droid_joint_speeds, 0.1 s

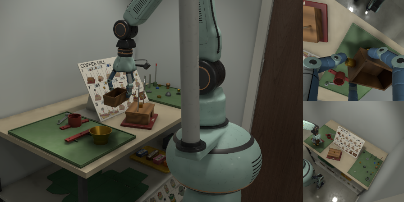R joints -4 0 133 -1 39 -87, 312 24 208, 1 0 -100, -3 100 0, 51, tips 0 -23 145, 34 18 146, -34 18 146. Torso joints 287. Base. Camera -417 937 563, 52 -80 -32, -83 -56 6

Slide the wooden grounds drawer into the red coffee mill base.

[0.69, -0.37, 0.29, 0.15, 0.07, -0.08, 0.75, 0.000, 0.014, -0.008, 0.015, -0.008, 0.000, -0.010, -0.019, 0.000, 0.000, 0.000, 0.000, 0.00]
